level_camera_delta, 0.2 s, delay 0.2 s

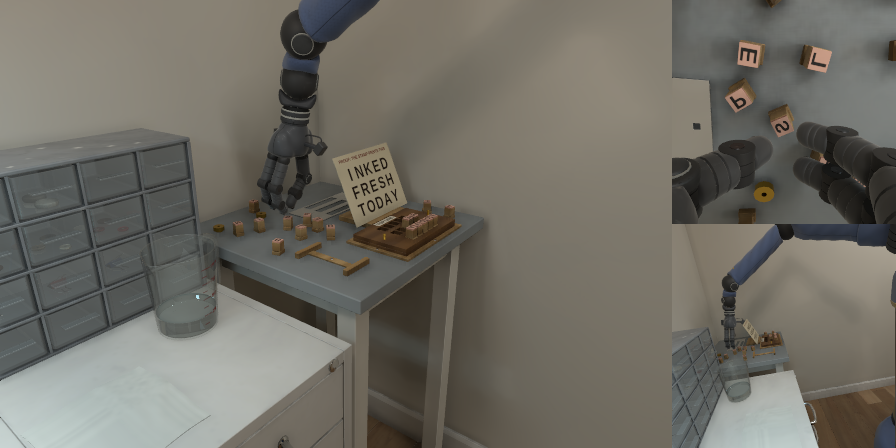R -117 345 1032, -16 99 4, -60 -7 -80, 17, tips 0 -20 177, 15 19 178, -15 19 178. Base. Camera 409, 0 36 93, 100 1 0

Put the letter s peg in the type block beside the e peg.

R501523501500500500504t500498500i500502500m500502501 B500500500
